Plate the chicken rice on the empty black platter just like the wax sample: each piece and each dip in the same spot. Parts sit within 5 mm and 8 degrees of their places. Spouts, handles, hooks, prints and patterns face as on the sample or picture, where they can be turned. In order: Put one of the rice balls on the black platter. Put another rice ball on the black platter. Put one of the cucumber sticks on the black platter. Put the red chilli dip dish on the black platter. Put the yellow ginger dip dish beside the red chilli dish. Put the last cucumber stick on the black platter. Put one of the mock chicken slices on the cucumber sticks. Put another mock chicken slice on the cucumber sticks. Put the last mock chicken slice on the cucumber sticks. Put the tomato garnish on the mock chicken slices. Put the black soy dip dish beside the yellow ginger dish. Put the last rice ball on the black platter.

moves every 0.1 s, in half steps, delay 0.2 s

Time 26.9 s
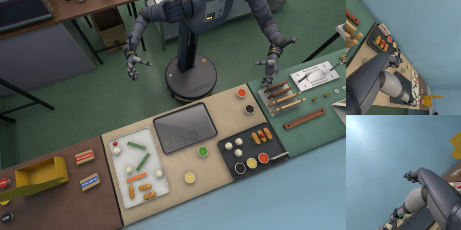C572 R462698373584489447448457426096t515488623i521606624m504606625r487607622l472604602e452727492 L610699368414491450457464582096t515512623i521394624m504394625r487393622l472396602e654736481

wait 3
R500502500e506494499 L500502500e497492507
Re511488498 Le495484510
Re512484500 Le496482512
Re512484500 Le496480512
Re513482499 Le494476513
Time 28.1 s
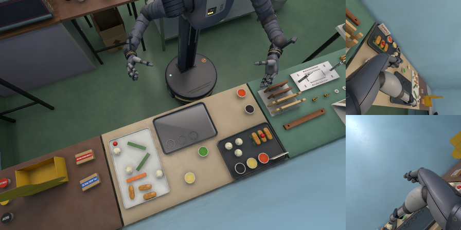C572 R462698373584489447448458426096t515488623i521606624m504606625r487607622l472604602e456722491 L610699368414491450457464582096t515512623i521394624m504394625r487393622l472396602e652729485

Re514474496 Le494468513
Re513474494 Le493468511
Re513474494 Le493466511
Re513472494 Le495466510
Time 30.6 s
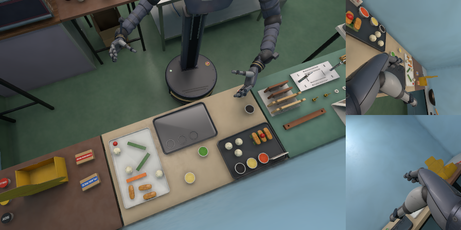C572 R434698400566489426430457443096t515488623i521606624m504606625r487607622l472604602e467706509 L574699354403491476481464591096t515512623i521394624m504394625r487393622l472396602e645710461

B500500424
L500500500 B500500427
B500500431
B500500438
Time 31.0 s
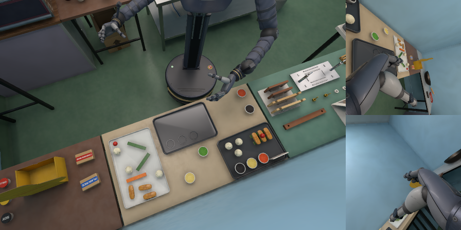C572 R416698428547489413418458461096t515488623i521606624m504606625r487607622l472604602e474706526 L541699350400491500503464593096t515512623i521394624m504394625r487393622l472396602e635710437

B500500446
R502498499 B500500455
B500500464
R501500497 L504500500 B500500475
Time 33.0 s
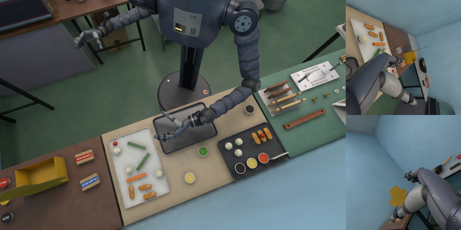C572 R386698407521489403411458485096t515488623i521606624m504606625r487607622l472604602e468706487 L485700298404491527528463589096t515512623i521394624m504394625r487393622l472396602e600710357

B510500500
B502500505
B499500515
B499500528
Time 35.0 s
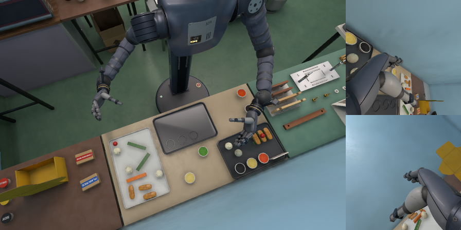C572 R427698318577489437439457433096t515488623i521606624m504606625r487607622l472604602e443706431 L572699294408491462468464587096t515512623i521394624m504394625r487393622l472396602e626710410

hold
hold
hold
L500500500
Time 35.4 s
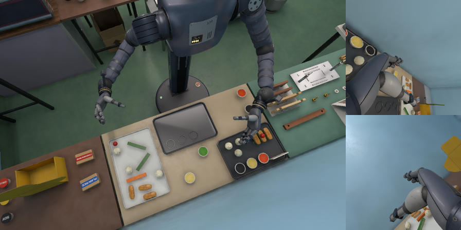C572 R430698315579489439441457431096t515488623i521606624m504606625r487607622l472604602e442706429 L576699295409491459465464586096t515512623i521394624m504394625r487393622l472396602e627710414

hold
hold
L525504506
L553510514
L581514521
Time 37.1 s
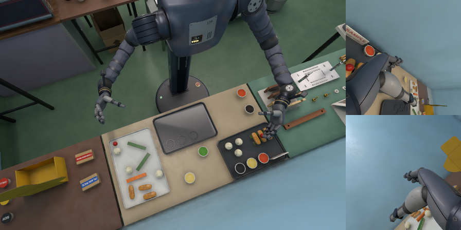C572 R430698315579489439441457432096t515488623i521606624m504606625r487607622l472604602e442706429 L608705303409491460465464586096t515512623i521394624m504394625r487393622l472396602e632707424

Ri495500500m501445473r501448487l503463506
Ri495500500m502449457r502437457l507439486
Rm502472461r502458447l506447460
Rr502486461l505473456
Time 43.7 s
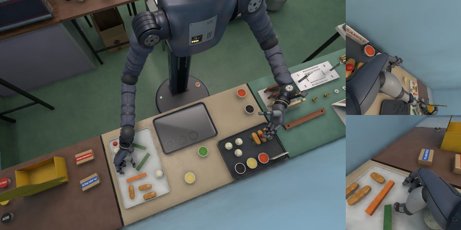C572 R440753252534576445415500447033t515513624i515580625m506544574r490541566l478540560e439718372 L608705303409491460465464586096t515512623i521394624m504394625r487393622l472396602e632707424

R486452523e473488517
R487462524e476490519
R490478515
hold
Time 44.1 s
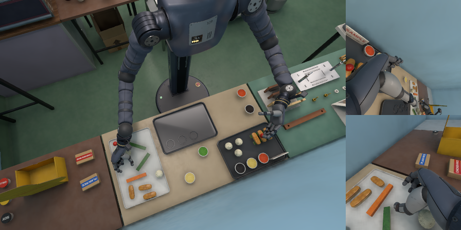C572 R438746255534577445415500447033t515513624i515580625m506544574r490541566l478540560e435716375 L608705303409491460465464586096t515512623i521394624m504394625r487393622l472396602e632707424

R500500500
hold
R500500504500502500500
R497496525505506501500
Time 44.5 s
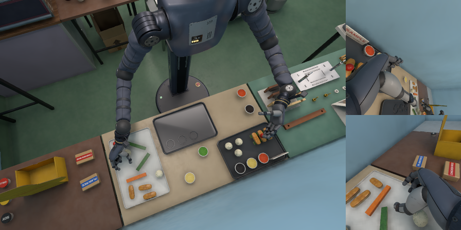C572 R436743257534577445415500447033t515513624i515580625m506544574r490541566l478540560e433715377 L608705303409491460465464586096t515512623i521394624m504394625r487393622l472396602e632707424

R495492550510512505500
R495492564514518508500
R495492569516520507500e509506534
R495496561514518508500
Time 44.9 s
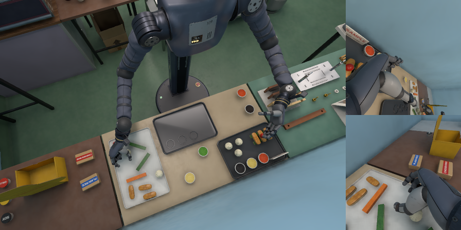C572 R436742262530579447413500451033t515513624i515580625m506544574r490541566l478540560e434716380 L608705303409491460465464586096t515512623i521394624m504394625r487393622l472396602e632707424

R495502550511514507500 L500500500
R496506533507508503500
R500510519504504500500
R501506509
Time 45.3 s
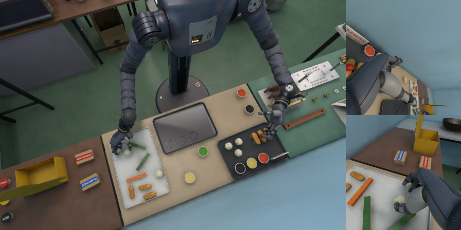C572 R434742276519586452407500463033t515513624i515580625m506544574r490541566l478540560e436717387 L608705303409491460465464586096t515512623i521394624m504394625r487393622l472396602e632707424

R501502502501500502500
hold
hold
R503516489
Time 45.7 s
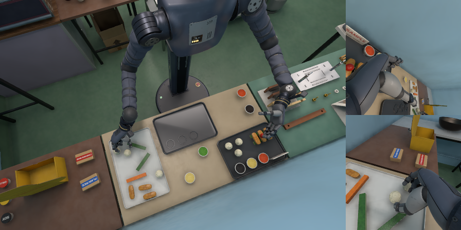C572 R434743279518587453406500465033t515513624i515580625m506544574r490541566l478540560e437718389 L608705303409491460465464586096t515512623i521394624m504394625r487393622l472396602e632707424

R505532481
R506538482
R506536487e505504492
R503526493
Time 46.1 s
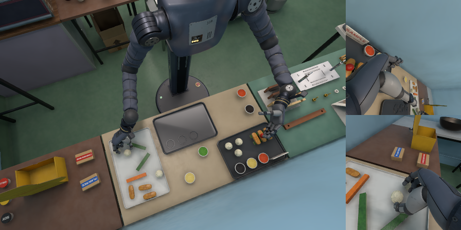C572 R435747276517587453407500464033t515513624i515580625m506544574r490541566l478540560e438719387 L608705303409491460465464586096t515512623i521394624m504394625r487393622l472396602e632707424

R501518497
hold
hold
hold
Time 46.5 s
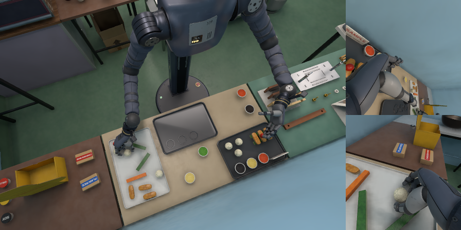C572 R435753274518587453407500464033t515513624i515580625m506544574r490541566l478540560e439719386 L608705303409491460465464586096t515512623i521394624m504394625r487393622l472396602e632707424

Rt500505500i500495500
hold
Ri500495500
Rt500504500i500495500
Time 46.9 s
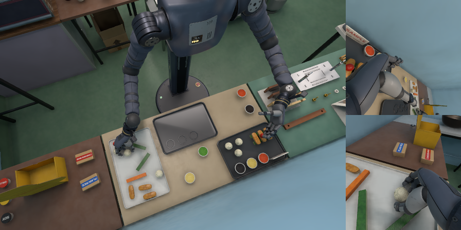C572 R436753274518587453407500464030t515516624i515578625m506544574r490541566l478540560e439719386 L608705303409491460465464586096t515512623i521394624m504394625r487393622l472396602e632707424

Ri500495500
Rt500504500i500495500
Rt500504500i500495500
Rt499500500i500498500
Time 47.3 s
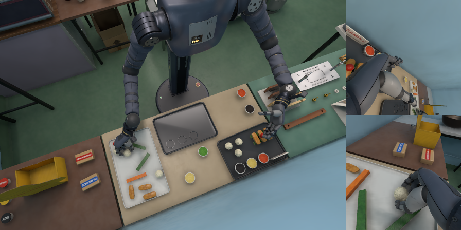C572 R436753274518587453407500464023t515520624i516572625m506544574r490541566l478540560e439719386 L608705303409491460465464586096t515512623i521394624m504394625r487393622l472396602e632707424

Rt500503499i500496499l501500499
Rt500505499i500495499m500500497r500500497l501500497
R507488503t500507499i500494499
R518466510m500500497r500500497
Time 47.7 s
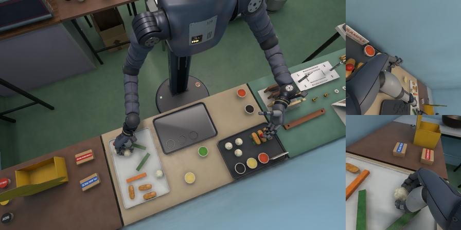C572 R435753274518587453407500464021t515521624i516570625m506544574r490541566l479540559e439719386 L608705303409491460465464586096t515512623i521394624m504394625r487393622l472396602e632707424

R540454523500496500500m500500497r500500497l500500498
R565458538500494500500m500500497l500500498e512504523
R583468548500492500500m500500497r500500497l500500498e521506531
R592480552500490500500e529508536
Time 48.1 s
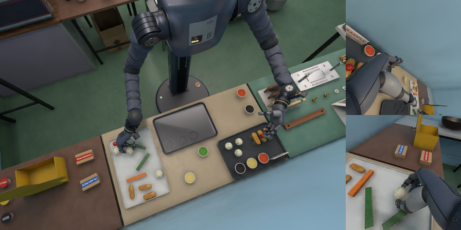C572 R442746278518587454407500463020t515522624i515570625m506544570r490540562l479540556e440720387 L608705303409491460465464586096t515512623i521394624m504394625r487393622l472396602e632707424

R593490553500490500500t501505499m500500498r500501498l500501498e532508537
R592496552499490498500e533508536
R592500552499490498500e515502528
R592502552502490499500e503496520
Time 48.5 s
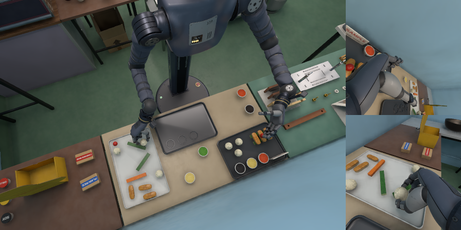C572 R462742290521587455410499457020t515522624i515570625m506544567r490541559l478540554e446721395 L608705303409491460465464586096t515512623i521394624m504394625r487393622l472396602e632707424

R592506552502490499500e497496511
R591512550500490500500e502500508
R582518546500490500500e512502512
R568524538e504500502
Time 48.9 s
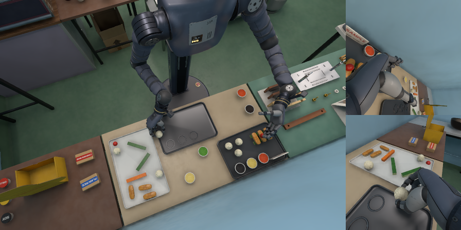C572 R483743301525587456413500450020t515522624i515570625m506544566r490541559l478541553e449721400 L608705303409491460465464586096t515512623i521394624m504394625r487393622l472396602e632707424

R546528526502496499500e493500492
R523526514500496500500e492500495
R508518505
hold
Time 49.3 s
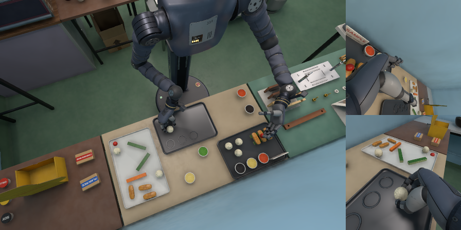C572 R496748308526587458415500447020t515522624i515570625m506544566r490541559l478541553e449721400 L608705303409491460465464586096t515512623i521394624m504394625r487393622l472396602e632707424

R500502500
hold
R500500500
R500502500
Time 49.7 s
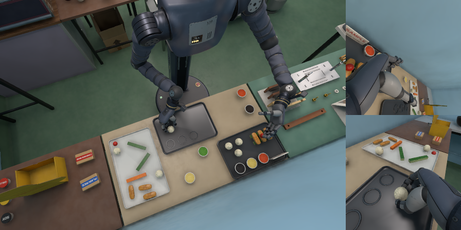C572 R496750309527587458416500446020t515522624i515570625m506544566r490541559l478541553e449721400 L608705303409491460465464586096t515512623i521394624m504394625r487393622l472396602e632707424

R500508500
R500512500
R500510500
hold
R500502500
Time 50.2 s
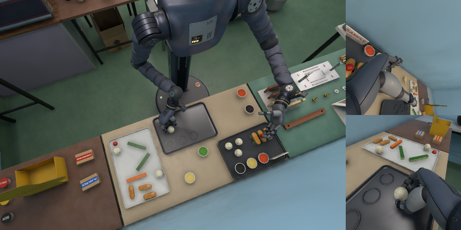C572 R496751309527587458416500446020t515522624i515570625m506544566r490541559l478541553e449721401 L608705303409491460465464586096t515512623i521394624m504394625r487393622l472396602e632707424

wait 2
R500500500t500504500i501496499
Rt500501500i500498500
Rt500499500i500501500
R500498500t500498500i500502500
R500492500t500497500i500504500
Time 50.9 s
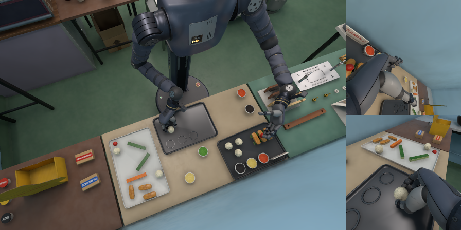C572 R496752309527587458416500446021t515521624i515570626m506544566r490541559l478541553e449721401 L608705303409491460465464586096t515512623i521394624m504394625r487393622l472396602e632707424

R499484498t500496500i500505500
R491470496t500494500i500508500m500500504r500500502l500499502
R477460493500504500500m500500506r500500504l500499504
R454460486497516499500m500500506e497500490
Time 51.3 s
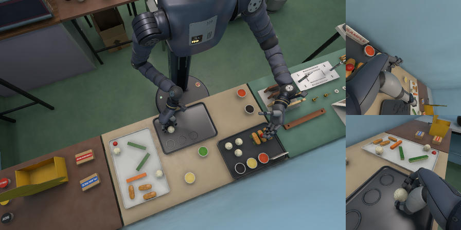C572 R496749309527587458416500446027t515518624i515575626m506544566r490541559l478541553e449722401 L608705303409491460465464586096t515512623i521394624m504394625r487393622l472396602e632707424

R434464477496528500500m500500504r499500503l501499504e500502488
R428474474496534500500t500499500e507502489
R429484475496536500500r500500502l500500502e513504490
R433492478494536501500m500500501r500500502l500500501e514506489
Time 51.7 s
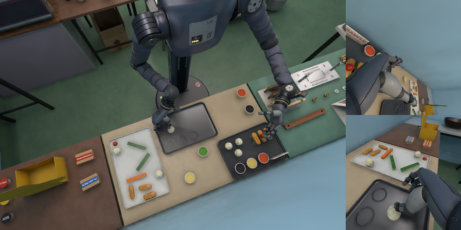C572 R484741305520586452409499459033t515514624i515580625m506544573r490541563l479539558e449722399 L608705303409491460465464586096t515512623i521394624m504394625r487393622l472396602e632707424

R437494477494534501500e515508486
R437496477493534500500r500499501e517508482
R437498477495536499500r500499501e507506473
R440500478496536500500e504504467
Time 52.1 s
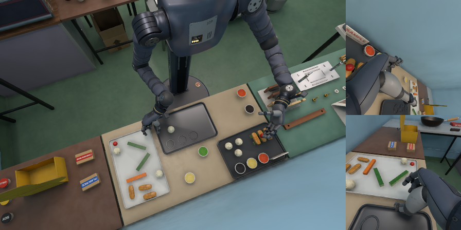C572 R469739299507583445401498484033t515513624i515580625m506544574r490541565l479539560e451723396 L608705303409491460465464586096t515512623i521394624m504394625r487393622l472396602e632707424

R442500477494534501500e509504469
R442502477494534501500e516506469
R439502476496536500500e517506466
R436502476496536500500e514504461
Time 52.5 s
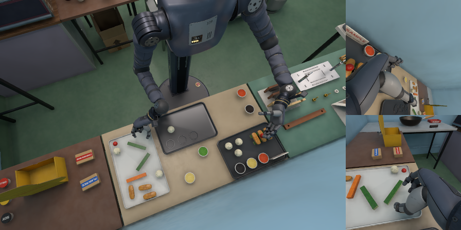C572 R455739294492581442401498511033t515513624i515580625m506544574r490540566l479539560e453724391 L608705303409491460465464586096t515512623i521394624m504394625r487393622l472396602e632707424

R436502476496534500500
R434504472496534500500
R431506472494534501500
R436510471494530501500e500496453
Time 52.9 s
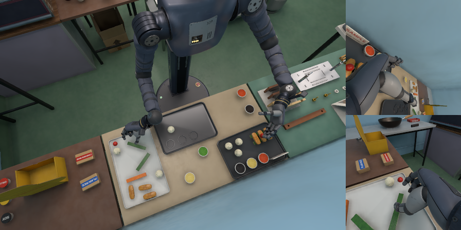C572 R441739289476579443407499537033t515513624i515580625m506544574r490540566l479539560e456725382 L608705303409491459465464586096t515512623i521394624m504394625r487393622l472396602e632707424

R444512473496524500500
R460514480498516501500
R477512488500510500500
R490506495
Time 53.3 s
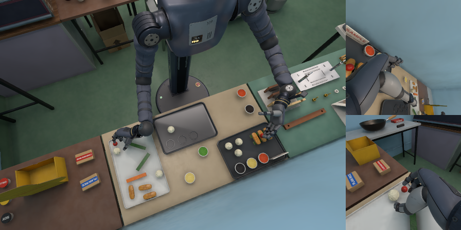C572 R427742283464577447417500556033t515513624i515580625m506544574r490540566l479539560e457724372 L608705303409491459465464586096t515512623i521394624m504394625r487393622l472396602e632707424

hold
R500500500
hold
R499502498
R493516488
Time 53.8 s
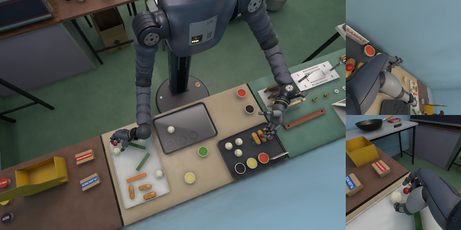C572 R425743281463577448419500558033t515513624i515580625m506544574r490540566l479539560e457724370 L608705303409491460465464586096t515512623i521394624m504394625r487393622l472396602e632707424

R485530479
R485536479
R490536483
R495528491
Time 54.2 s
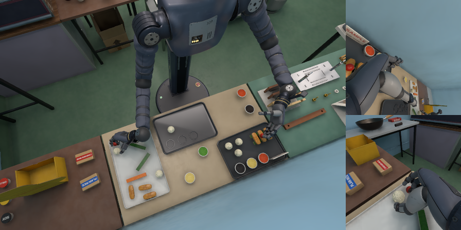C572 R422748278463577448419500558033t515513624i515580625m506544574r490540566l479539560e457723368 L608705303409491460465464586096t515512623i521394624m504394625r487393622l472396602e632707424

R498518497
R500510500
hold
hold
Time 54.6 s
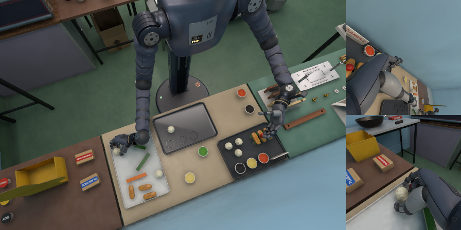C572 R421753277463577448419500558033t515513624i515580625m506544574r490540566l479539560e458723366 L608705303409491460465464586096t515512623i521394624m504394625r487393622l472396602e632707424

hold
Rt500505500i500495500
hold
Rt500505500i500495500
Rt500504500i500495500
Rt500504500i500495500
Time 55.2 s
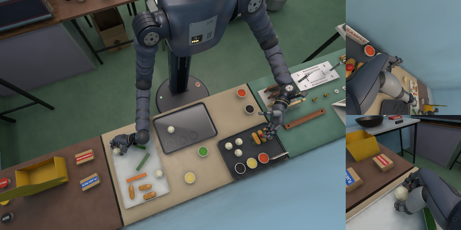C572 R421753277463577448419500558028t515517624i515577625m506544574r490540566l479539560e458723367 L608705303409491460465464586096t515512623i521394624m504394625r487393622l472396602e632707424

Rt500504500i500495500
Rt500504500i500495500
Rt500501500i500497500
Rt500504499i500495499m500500498r500500498l500501498
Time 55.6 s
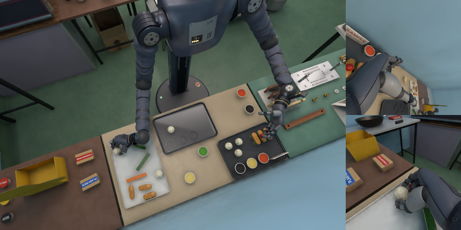C572 R421753277463577448419500558021t515521625i515571626m506543574r490540566l479539560e458723367 L608705303409491460465464586096t515512623i521394624m504394625r487393622l472396602e632707424

Rm500500497r500500497l501500497
R505488504t500507499i500493499m500500497l501500497
R513468511500498500500m500500497r500500497l501500498e495500510
R533456524500492500500m500500497l500501498e493504527
R557458540500482500500m500500497r500501498
R573468551500474500500m500500497r500501498l500501498
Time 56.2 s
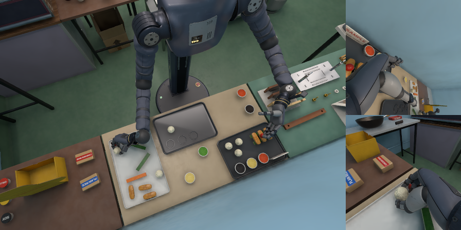C572 R423750278463577448418500558020t515522624i515570626m506544571r490540563l479539556e458723367 L608705303409491460465464586096t515512623i521394624m504394625r487393622l472396602e632707424

R579478557498472501500r500501498e499506575
R579488557498470501500r500501498
R579494557500466500500
R581498556500466500500e485492572
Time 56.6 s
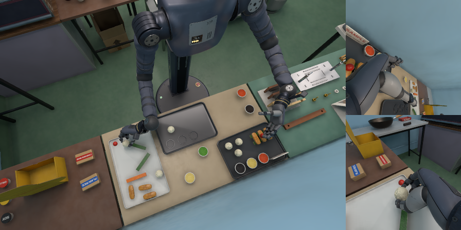C572 R438743288473576442410500543020t515522624i515570626m506544567r490541560l479541554e458725381 L608705303409491460465464586096t515512623i521394624m504394625r487393622l472396602e632707424

R581500556500466500500e459484555
R580504554500466500500e456480550
R578506555500466500500e472482550
R578508555500468500500e484484550
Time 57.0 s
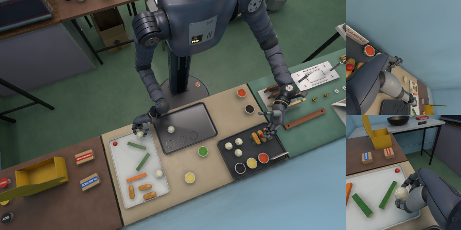C572 R457742300488576437402500518020t515522624i515570626m506544567r490541559l479541554e454723396 L608705303409491460465464586096t515512623i521394624m504394625r487393622l472396602e632707424

R580514554502470499500e484486540
R570520546502474499500e481486523
R555524537500480500500e484490517
R536526525500486500500
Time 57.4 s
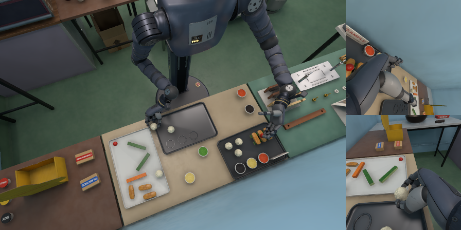C572 R475744312504577436400500494020t515522624i515570626m506544567r490541559l479541554e449720407 L608705303409491460465464586096t515512623i521394624m504394625r487393622l472396602e632707424

R518524515500492500500
R506518506
R503508501
hold
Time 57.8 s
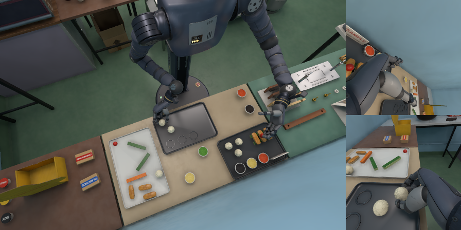C572 R484749318510577437401499483020t515522624i515570626m506544567r490541559l479541554e447718410 L608705303409491460465464586096t515512623i521394624m504394625r487393622l472396602e632707424

hold
hold
R500506500
R499510498
R499510498
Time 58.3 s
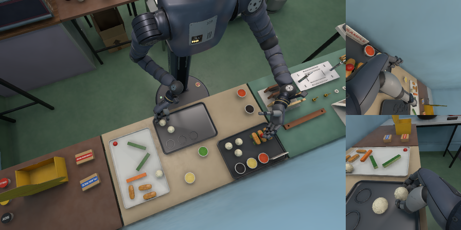C572 R484750319511577437402500483020t515522624i515570626m506544567r490541559l479541554e447718410 L608705303409491460465464586096t515512623i521394624m504394625r487393622l472396602e632707424

R499508498
R500504500
hold
hold
